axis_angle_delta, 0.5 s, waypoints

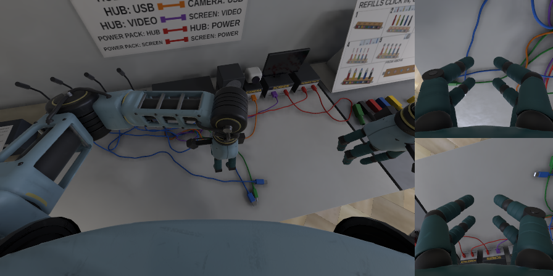R 290 -373 190, 1 0 -100, 0 100 0, 27, tips 18 -21 131, 19 22 131, -19 22 131, -19 -22 131. L 313 -43 111, 0 0 -100, 99 14 0, 27, tips 18 21 131, 19 -22 131, -19 -22 131, -19 22 131. Base. Head 0 60. Camera 119 -3 571, 50 0 -87, 0 -100 0

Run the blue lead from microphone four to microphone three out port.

right position: 0.0 0.0 0.0; rotation: -0.69 0.72 0.03 0.1; thumb: 0.0 -0.1 0.0; index: 0.0 0.0 0.0; ring: 0.0 -0.1 0.0
left position: 0.0 0.0 0.0; gripper: 2.7; index: 0.0 0.1 0.0; middle: 0.0 0.0 0.0; ring: 0.0 0.0 0.0
base: -1.0 -2.6 -9.7
head: 0.0 -0.1
